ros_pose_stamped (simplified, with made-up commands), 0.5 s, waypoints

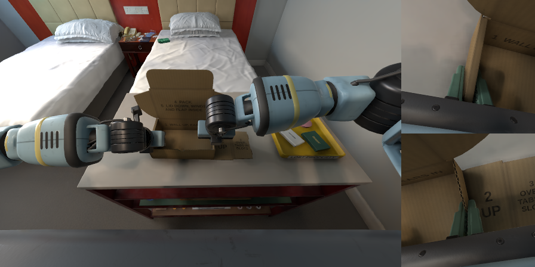R 509 -49 852, 35 -1 -94, -2 -100 0, 2. L 511 170 843, 57 -1 -82, -1 -100 0, 14. Base. Head 0 52. Camera 199 0 1273, 62 0 -78, 0 -100 0
right_pose: {position: {x: 0.5088, y: -0.0486, z: 0.8516}, orientation: {x: 0.984, y: -0.009, z: 0.176, w: 0.002}}
right_gripper: {position: 0.0025}
left_pose: {position: {x: 0.5110, y: 0.1702, z: 0.8427}, orientation: {x: 0.955, y: -0.003, z: 0.297, w: 0.002}}
left_gripper: {position: 0.0144}
base: {forward: 0.0000, left: 0.0000, turn_left: 0.000}
head: {pan: 0.001, tilt: 0.900}

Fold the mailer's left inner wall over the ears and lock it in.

right_pose: {position: {x: 0.5094, y: -0.0491, z: 0.8494}, orientation: {x: 0.985, y: -0.009, z: 0.175, w: 0.002}}
right_gripper: {position: 0.0002}
left_pose: {position: {x: 0.5113, y: 0.1721, z: 0.8289}, orientation: {x: 0.955, y: -0.004, z: 0.298, w: -0.002}}
base: {forward: -0.0001, left: -0.0002, turn_left: 0.000}
head: {pan: 0.002, tilt: 0.899}
